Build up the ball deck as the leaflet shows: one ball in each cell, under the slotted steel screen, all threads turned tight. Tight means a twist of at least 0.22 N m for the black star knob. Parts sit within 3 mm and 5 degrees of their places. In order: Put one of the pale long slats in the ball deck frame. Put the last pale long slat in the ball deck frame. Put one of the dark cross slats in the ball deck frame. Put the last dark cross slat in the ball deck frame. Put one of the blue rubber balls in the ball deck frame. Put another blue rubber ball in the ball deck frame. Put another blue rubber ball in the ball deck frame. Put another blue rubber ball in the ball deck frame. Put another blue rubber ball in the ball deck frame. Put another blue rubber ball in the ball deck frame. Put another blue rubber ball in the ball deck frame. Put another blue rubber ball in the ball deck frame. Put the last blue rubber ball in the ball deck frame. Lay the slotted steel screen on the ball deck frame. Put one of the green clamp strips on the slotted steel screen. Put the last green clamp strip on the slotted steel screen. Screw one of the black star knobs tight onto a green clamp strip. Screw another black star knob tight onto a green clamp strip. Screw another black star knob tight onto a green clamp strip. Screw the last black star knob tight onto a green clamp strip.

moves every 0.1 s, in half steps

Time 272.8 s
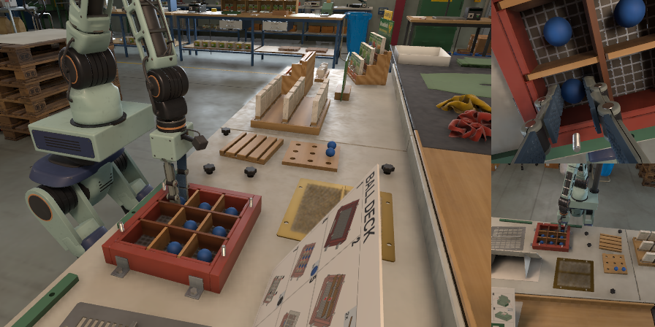C528 R457615426500600500467500405028e428468453

R500500500500500500510
R500500500500500500504
hold
hold
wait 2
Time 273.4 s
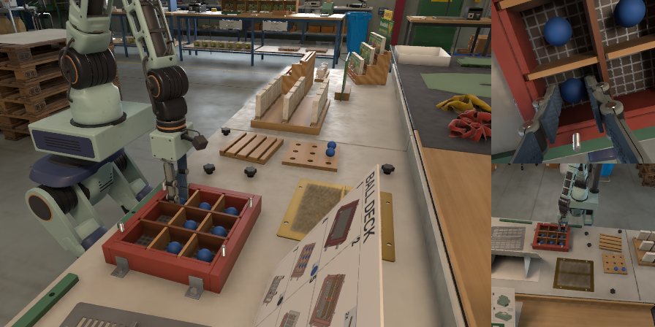C528 R457615426500600500467500405032e428468453

R500490500
R502476499
R502458499
R503444501
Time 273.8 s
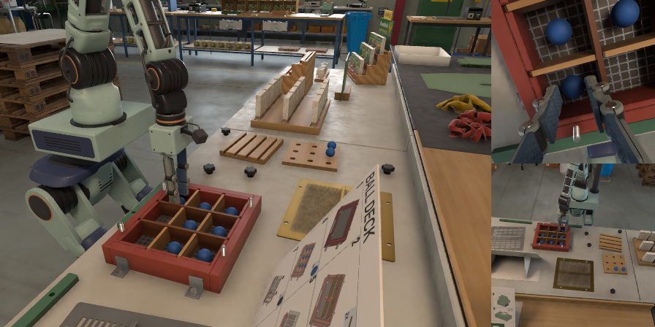C528 R457610425500600500467500405032e424465456

R517434511
R540436527
R568462546
R594488562500500500503
